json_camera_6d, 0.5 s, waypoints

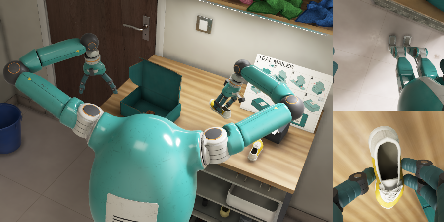R 253 -15 1976, -26 70 67, -79 24 -56, 30, tips 0 -23 145, 12 23 147, -12 26 146. L -290 -90 1871, 5 76 64, 98 7 -16, 126, tips 0 75 145, 12 -74 147, -12 -74 147. Base. Camera 2261, 6 -76 -64
{"right": {"position": [0.253, -0.015, 1.976], "rotation": [0.548, 0.677, -0.492, -0.794, 0.236, -0.560], "gripper": 0.030, "thumb": [0.000, -0.023, 0.145], "index": [0.012, 0.023, 0.147], "middle": [-0.012, 0.026, 0.146]}, "left": {"position": [-0.290, -0.090, 1.871], "rotation": [0.165, -0.643, 0.748, 0.985, 0.068, -0.159], "gripper": 0.126, "thumb": [0.000, 0.075, 0.145], "index": [0.012, -0.074, 0.147], "middle": [-0.012, -0.074, 0.147]}, "base": [0.000, 0.000, 0.000]}

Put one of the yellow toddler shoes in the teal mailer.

{"right": {"position": [0.131, 0.023, 1.897], "rotation": [-0.015, 0.772, -0.635, -0.983, -0.128, -0.132], "gripper": 0.015, "thumb": [0.000, -0.012, 0.141], "index": [0.012, 0.013, 0.144], "middle": [-0.012, 0.016, 0.144]}, "left": {"position": [-0.290, -0.090, 1.871], "rotation": [0.165, -0.644, 0.747, 0.985, 0.068, -0.159], "gripper": 0.126, "thumb": [0.000, 0.075, 0.145], "index": [0.012, -0.075, 0.147], "middle": [-0.012, -0.074, 0.147]}, "base": [0.000, 0.000, 0.000]}
